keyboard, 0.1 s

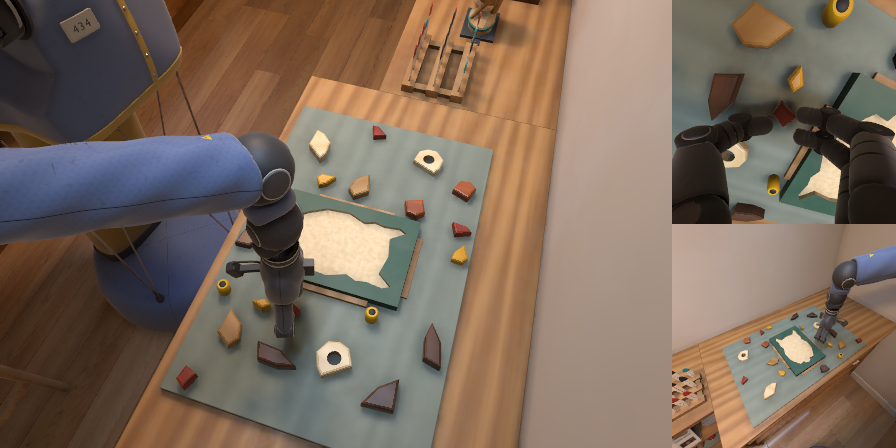R -82 842 393, 0 100 0, -2 0 100, 25, tips 0 -25 159, 15 23 160, -15 23 160. Base. Camera 893, 0 83 56, 100 0 0

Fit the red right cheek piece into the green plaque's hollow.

> f3 s1
